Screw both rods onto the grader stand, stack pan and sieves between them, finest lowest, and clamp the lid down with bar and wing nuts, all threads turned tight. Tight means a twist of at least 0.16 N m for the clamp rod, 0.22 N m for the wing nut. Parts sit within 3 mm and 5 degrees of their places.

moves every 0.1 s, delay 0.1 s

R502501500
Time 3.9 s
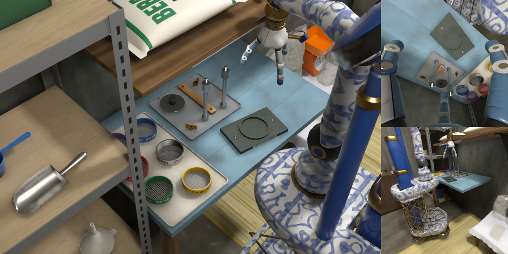C548 R558763550500600500433500426142t500418647i571541647m429541647e601689481

Rt500506500i495497500m505497500
Rt500512500i490494500m510494500
Rt500511500i490494500m510494500
Rt500509499i491495499m509495499
Rt500506500i491495500m509495500
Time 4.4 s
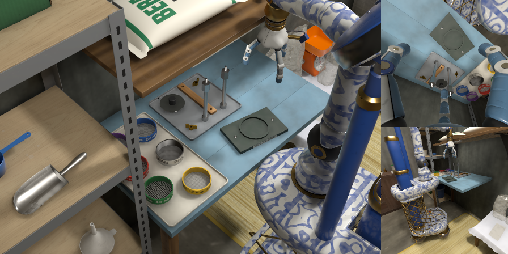C548 R558764550500600499433500426121t500431647i559534647m441534647e601689481

Rt500505500i490495500m510495500
Rt500506500i490494500m510494500
Rt500507500i490494500m510494500
Rt500508500i490494500m510494500
Rt500508500i490494500m510494500
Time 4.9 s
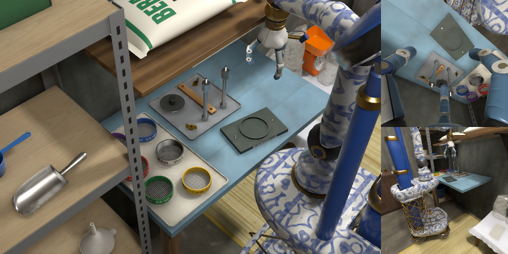C548 R558764550500600499433500426095t500440647i546527647m454527647e601689481

Rt500508500i490494500m510494500
Rt500508500i490494500m510494500
Rt500508500i496497500m504497500
Rt500511500i495497500m505497500
Rt500512500
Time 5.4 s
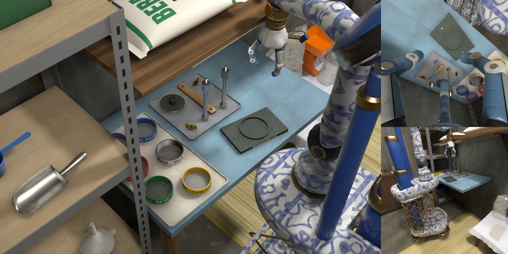C548 R558764550500600499433500426066t500455647i534519647m466519647e601689481

Rt500503499i493496498m507496498
Rt500514496i480489493m520489493
Rt500501500i499500500m501500500
Rt500511498i492495497m508495497
R502501501t500497502i511506503m489506503
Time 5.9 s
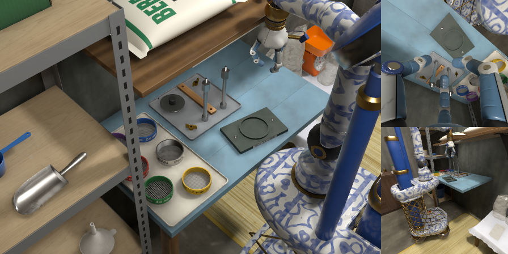C548 R558764550500600499433500426041t500466645i523513644m477513644e601689481

hold
R503501501
hold
R504501500
R504501500499500499500
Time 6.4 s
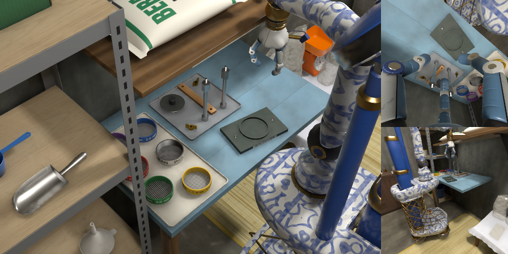C548 R558764550500600499433500426055t500464647i531518646m469518646e601689481

hold
R502501501
R503502500
hold
hold
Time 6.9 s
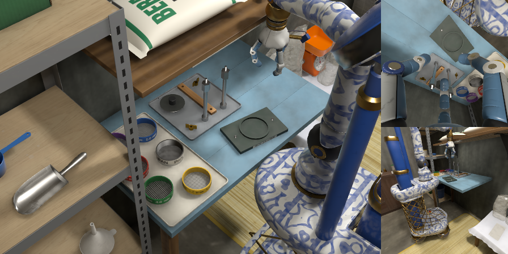C548 R559764549501600499433500426056t500464647i531518646m469518646e601689481

R502501500
R503501500
R503501499
R503501499
R503501498
R504501497500500501500
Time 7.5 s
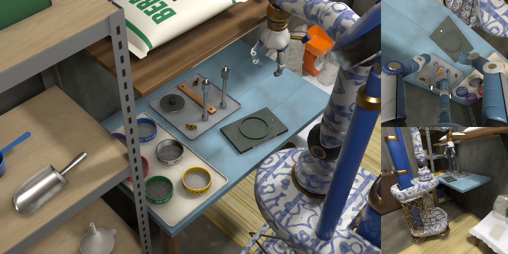C548 R560764549501600499433500426056t500464647i531518646m469518646e602689481

R505500496
R505500496
R505500496
R505501496501500500500
R505500495
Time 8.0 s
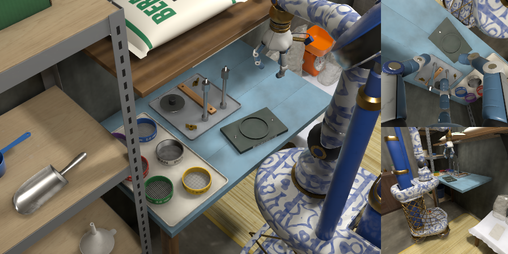C548 R562764547501600499433500426056t500464647i531518646m469518646e605689478

R505500495
R505500496
R504500498500500501500
R503501499
hold
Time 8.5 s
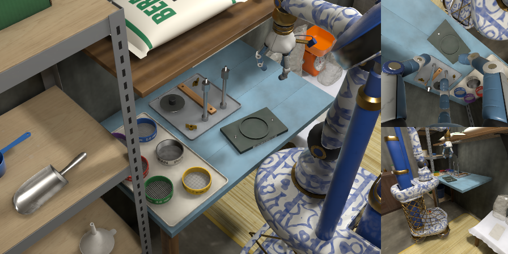C548 R563763544500600500433500426056t500464647i531518646m469518646e607690476

hold
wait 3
R503501501
hold
R503501501
hold
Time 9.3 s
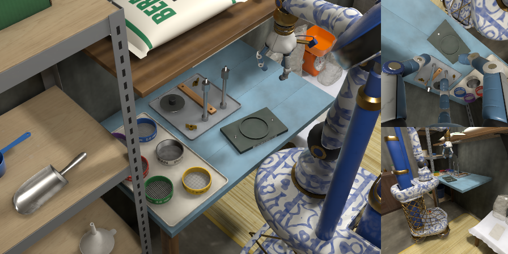C548 R563764544500600500433500426056t500464647i531518646m469518646e607690476

hold
R502502500
R502505500e498504501
R501511501e498510501
R501518501e498517501
R502524501e498521501
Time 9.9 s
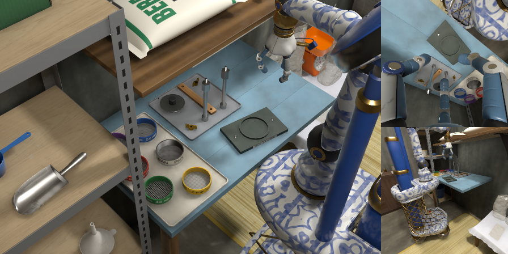C548 R563768544500600500433500426056t500464647i531518646m469518646e607694476

R502528500e498522501
R501527501e498521501
R501523501e498521501
R502522501e499522500
R502521500e499522500
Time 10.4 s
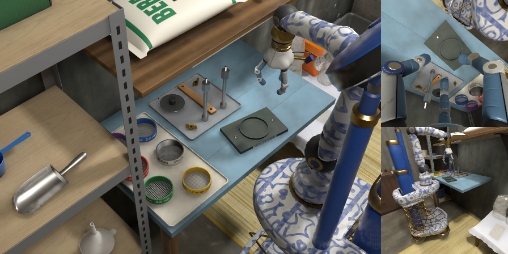C548 R564781544500600500433500426056t500464647i531518646m469518646e607705476

R502522500e499521501
R501522501e498520501
R501521501e498520501
R501521500e498521501
R502521500e499521500
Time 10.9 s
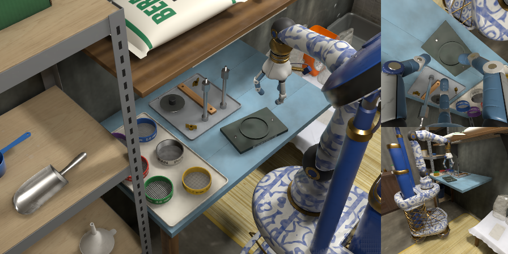C548 R564791544500600500433500426056t500464647i531518646m469518646e607714476

R502519501e499521500
R502513501e499519500
R501506501
hold
hold
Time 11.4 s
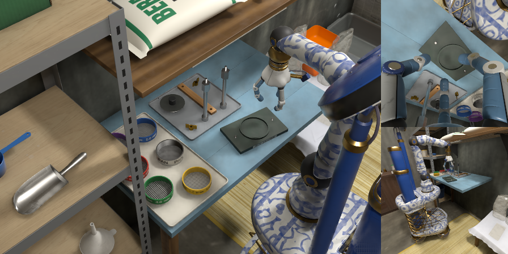C548 R564797544500600500433500426056t500464647i531518646m469518646e607724476

R502502500
hold
B499500500
B492503500
B479507500
B466511499
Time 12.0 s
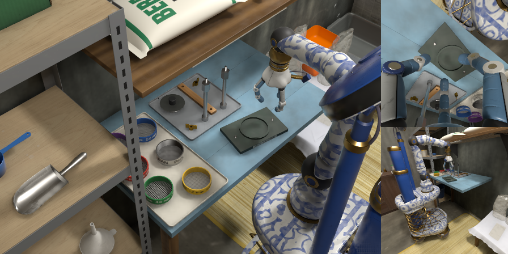C548 R566797541500600500433500426056t500464647i531518646m469518646e609723472

B456513499
B452514500
B450515501
B455513501
B464512499
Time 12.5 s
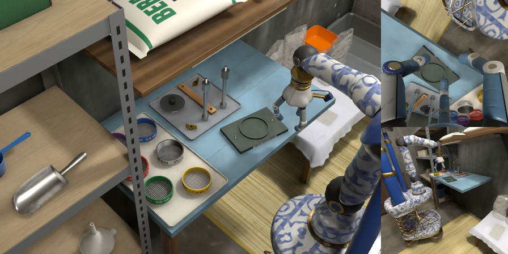C548 R579797519500600500433500426056t500464647i531518646m469518646e620723453

B476509498
hold
hold
hold
hold
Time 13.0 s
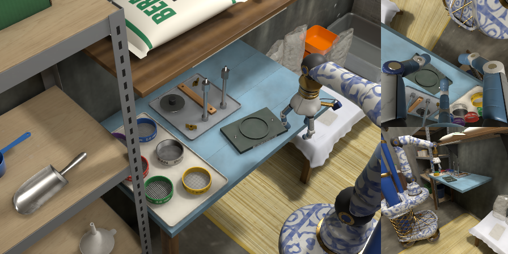C548 R582797514500600500432500426056t500464647i531518646m469518646e623723447

R491503512501497502500
R480504524503493504500
R468506536505488506500
R461506542508485508500
R456507547510483509500
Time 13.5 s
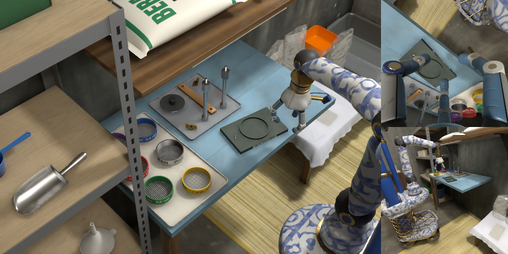C548 R570799526492599506445501417056t500464647i531518646m469518646e613723455

R456506547511483510500
R456506548512482510500
R456506547513482509500
R456507546513483508500
R458507545513485508500
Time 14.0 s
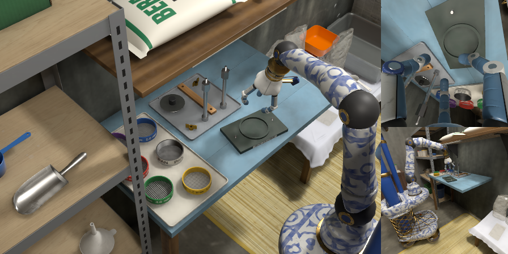C548 R546801550473594520473512405056t500464647i531518646m469518646e597726470

R466505537512488507500
R476504527509491505500
R488502515506495503500
R495502507
hold
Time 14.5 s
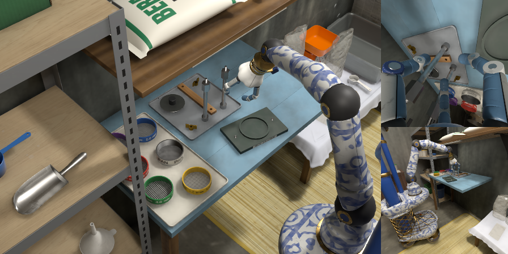C548 R535802562464589527485523404056t500464647i531518646m469518646e592730477

hold
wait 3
R499502503
hold
hold
hold
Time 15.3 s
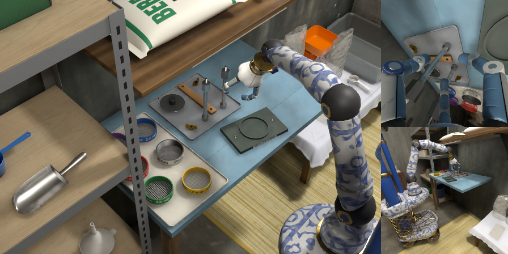C548 R535803562463589527485523404056t500464647i531518646m469518646e592730477

R495502505t500502500i498499500m502499500
R489502508499500500500t500505500i496498500m504498500
R483503512t500505500
R480503514t500505500i496498500m504498500
R483503513t500503499i496498499m504498499
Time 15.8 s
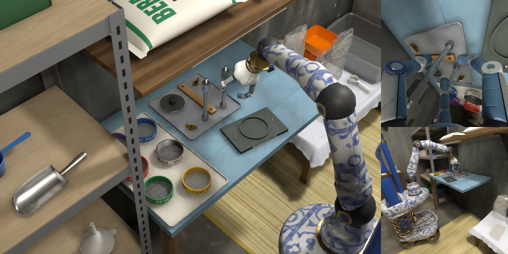C548 R530803565464589527485522404048t500469647i528516646m472516646e588733481

R488502509t500513496i484491494m516491494
R494501506t500502500i498499500m502499500
Rt500509497i490494496m510494496
Rt500494502i507504503m493504503
hold
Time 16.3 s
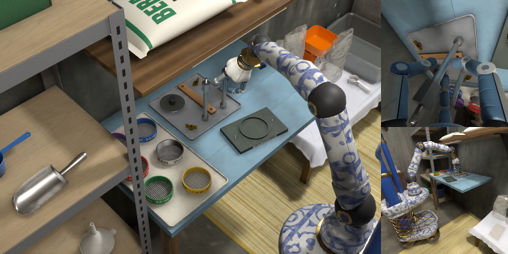C548 R526803568463589527485522404026t500478644i518510643m482510643e586734483

Rt500498502i503502503m497502503
Rt500503501i498499501m502499501
hold
Rt500505500i496498500m504498500
Rt500505500i496498500m504498500
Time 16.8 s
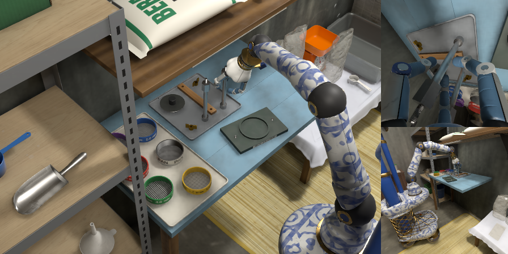C548 R526803568463589527485523404032t500476647i521512646m479512646e586734483

Rt500505500i496498500m504498500
Rt500505500i496497500m504497500
Rt500505500i496497500m504497500
Rt500505500i496497500m504497500
Rt500505500i496498500m504498500
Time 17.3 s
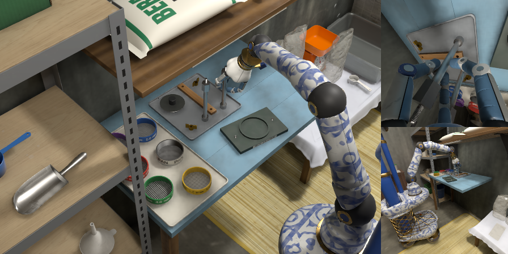C548 R526803568463589527485523404017t500484647i515508647m485508647e586734483

Rt500505500i495498500m505498500
Rt500500499i495498500m501500500
Rt500511494i486492491m515491491
Rt500523485i473484478m528483478
Rt500525484i471483475m530483475
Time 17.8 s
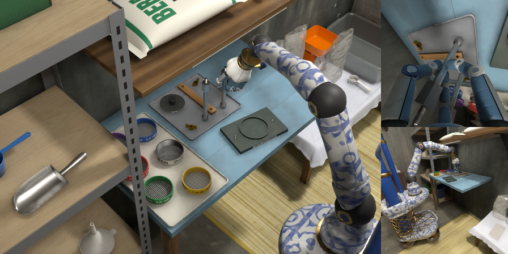C548 R526803568463589527485523404010t500488646i511506646m488507647e586734483

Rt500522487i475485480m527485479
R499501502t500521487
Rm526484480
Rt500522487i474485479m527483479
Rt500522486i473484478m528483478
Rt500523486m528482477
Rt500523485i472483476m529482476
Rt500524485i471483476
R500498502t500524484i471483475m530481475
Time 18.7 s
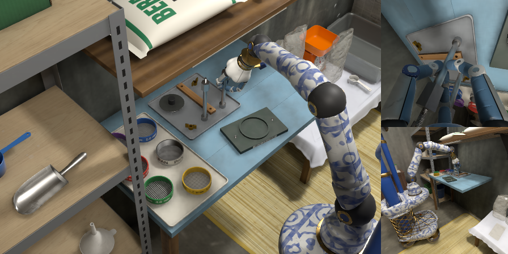C548 R526803568464589527485522404008t500489646i511506646m489507646e586734483

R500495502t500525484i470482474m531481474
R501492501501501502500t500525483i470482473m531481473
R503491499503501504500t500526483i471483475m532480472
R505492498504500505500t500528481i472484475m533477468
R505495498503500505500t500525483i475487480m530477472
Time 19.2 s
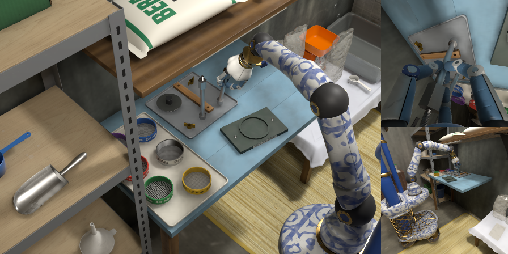C548 R527799567461587529483525405006t500489646i508503643m489509646e589732480

R503498499502500503500t500522486i479491485m526477476
Rt500525483i478492484m526474473
Rt500528481i475490481m528471469
Rt500529479i474490479m529470467
Rm529470466
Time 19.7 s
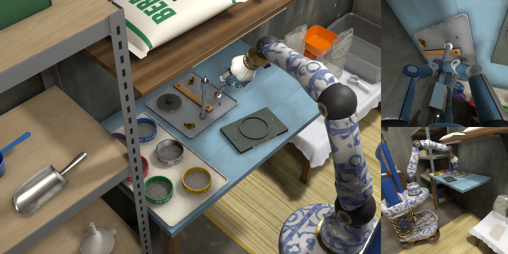C548 R528798566458585532483527405004t500489645i506501642m492510645e591731478

Ri474491480m529469466
hold
Rt500530478i475492481m529468465
R503501501499500500500
R513500498497500498500i475493482m529468464
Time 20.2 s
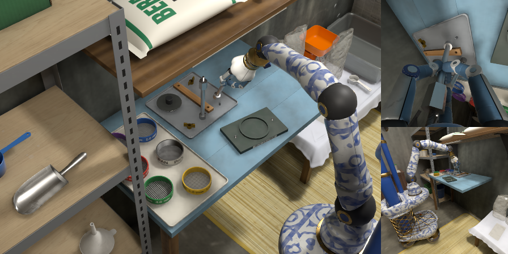C548 R528798566458585532483527405003t500489645i505501642m492510645e591731478

R525498493495500495500
R537497488494500493500t500531477i476494483m529467463
R545497485492500491500
R550497484491500490500i477495484m528466464
R551497484490500490500
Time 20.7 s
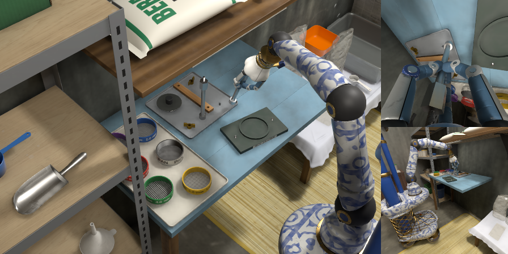C548 R542796560465591524485520403003t500489645i505501642m491510645e596728475

R550496483490499490500t500531476i477496485m527465464
R546497484491499490500
R535499488493500492500t500531477i478497486
R524501493495500495500t500530478i479498487m527465464
R512502498497500497500
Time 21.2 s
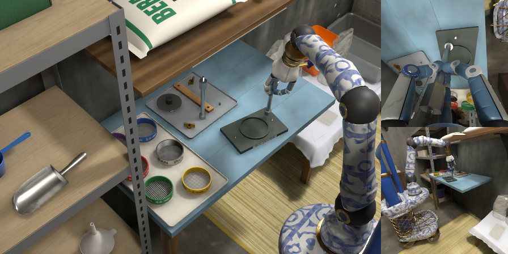C548 R566794551480597511487508401003t500489645i505501642m490509645e602726470

hold
Rt500530477i480498488
hold
R500501502500499500500i482498490m530466463
R500503501502495501500t499529479i486496491
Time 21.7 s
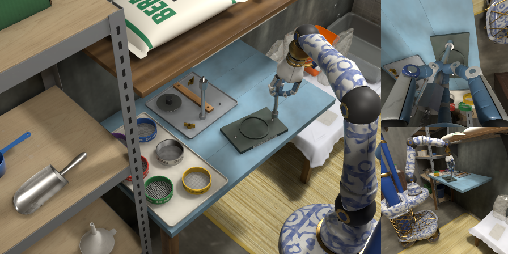C548 R570794550482598508487506401003t500490645i501503641m486507646e603726470

R499506501503492502500t500526482i483483479m542484466
R500507500503491502500t500516489i491482485m540498473
R499507501502493502500t500512492i495481490m525505487
R500507501m525504486
R500506502t500487510i522496516m498519511
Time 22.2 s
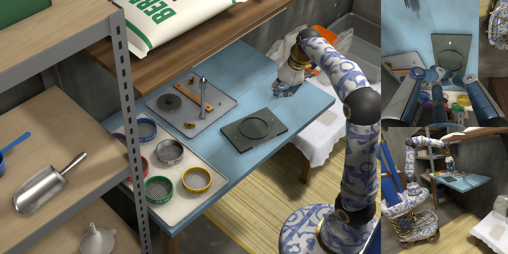C548 R569796549478597510499510401011t500507637i483507631m495484636e604725469

Rt500488509i521495515m502518508
Rt500491507i521496512m503517505
Rt500494504i519498509m505514502
hold
Rt500496502i516497507
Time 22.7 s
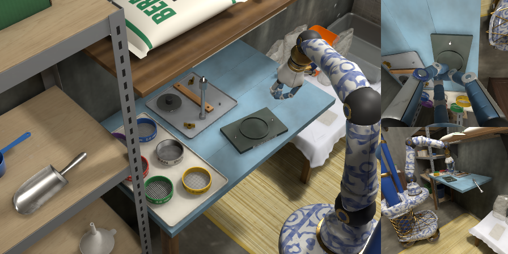C548 R569798549478597510499510401002t500500645i490507639m488492646e604725469

Rt500502499i509493503m512505497
Rt500501500i510494504m511506498
Ri510495504m510506498
Rt500499500
Ri511496504m509507498
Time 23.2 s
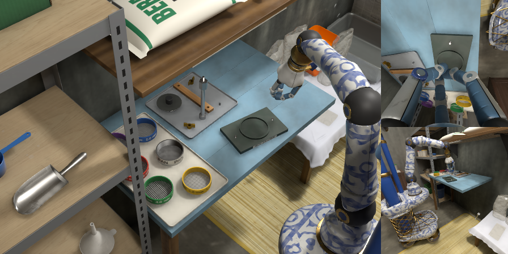C548 R569798549478597510499510401000t500499646i492507641m488495647e604725469

hold
Ri510495504m510506498
Ri510496504
Rt500499500m509506498
hold
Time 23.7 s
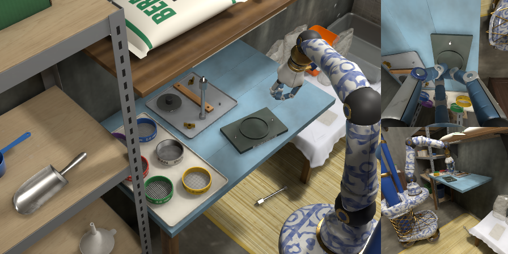C548 R569798549478597510499510401000t500499645i493507640m488495646e604725469

hold
hold
hold
R510507500497511500500t500496501i509502505m504503499
R521514498494524501500t500486502i517507506m496508500
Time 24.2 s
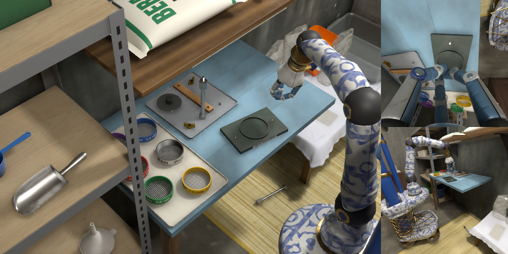C548 R569798549478597510498510401000t500499645i492507640m488494646e604725469

R532520496491536501500t500479502i526512506m487513501
R539524495489544500500t500476501i525512504m484515501
R543527495489549500500t500483500i519503501m490514500
R543527495490551499500t500491500i511499501m496509500
R542528495490551499500t500497500
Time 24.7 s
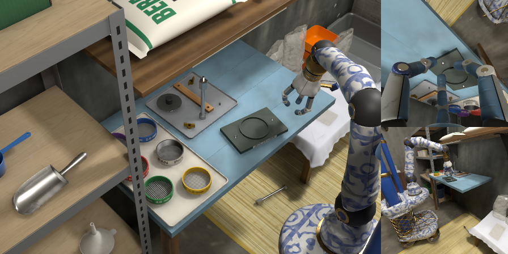C548 R589809546483598508431494428039t500472646i521517646m475511647e608724467

R542528496491550499500i502499500
R544529498491551498500t500501500
R544530498492551498500i500499500
R545531499493552497500t500501500i500499500m501500500
R545531498494551497500
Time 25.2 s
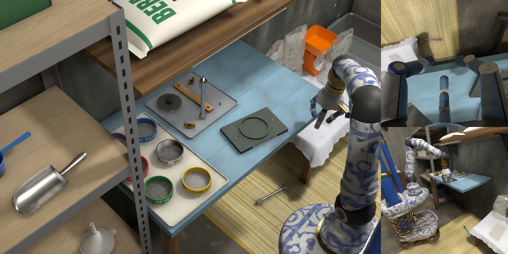C548 R609822543491599504401490504041t500471647i525515646m475514647e608725472

R546531498495551496500
R546531498496549496500e495505513
R538525499497539496500
R527518500498528497500
R515510501500515498500
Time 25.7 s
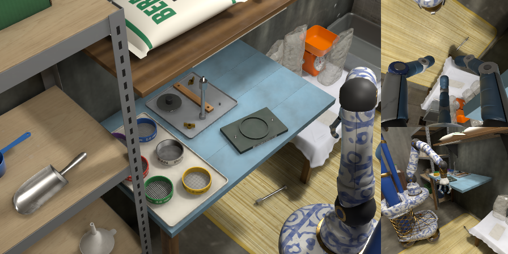C548 R633838541499600500443499582040t500472647i525514646m476514647e604731486

hold
hold
hold
hold
B500494500
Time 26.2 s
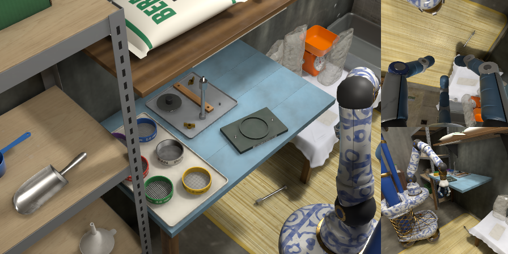C548 R636839541500600500450500586040t500472647i525514646m476514647e604731486

B500483500
B500470500
B500460500
B500452503
B499449501
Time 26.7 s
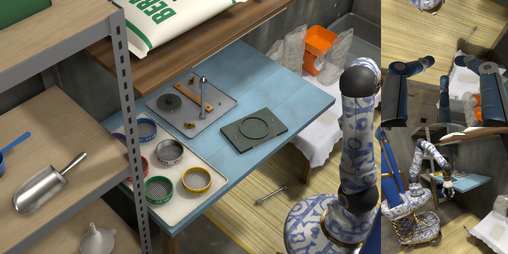C548 R645839554501600500449500586040t500472647i525514646m476514647e616731497

B499449500
B500452499
B500459499
B500469499
B500481500
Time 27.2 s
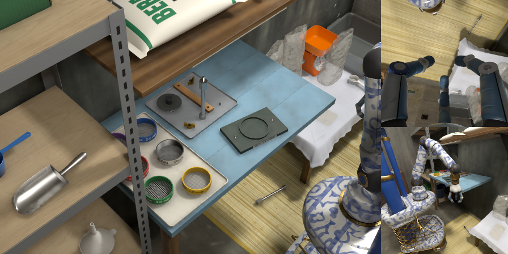C548 R662839570500600500450500586040t500472647i525514646m476514647e632730514

hold
hold
hold
hold
hold
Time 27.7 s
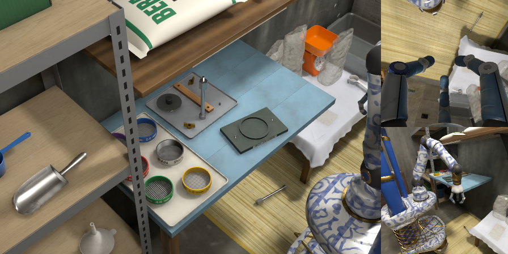C548 R663839571500600500450500586040t500472647i525514646m476514647e633730515

R502504500
R502509501e498504492
R501514501e498509491
R501517501e498514490
R501520500e497516491
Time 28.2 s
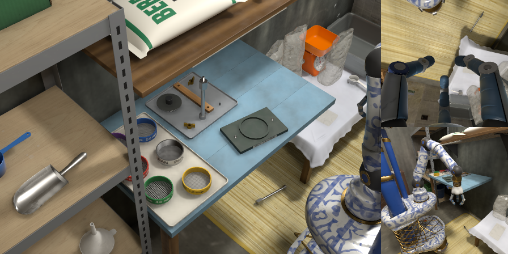C548 R663844571500600500450500586040t500472647i525514646m476514647e633735515

R502525500e497519493
R502528501e497520495
R502527501e498520495
R501525501e497519493
R501523500e498518492
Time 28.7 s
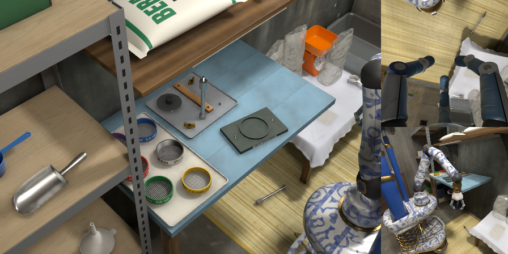C548 R663856571500600500450500586040t500472647i525514646m476514647e633747516

R501523500e498518492
R502522501e498518492
R502523501e497519492
R501523501e497519492
R501524501e498519493
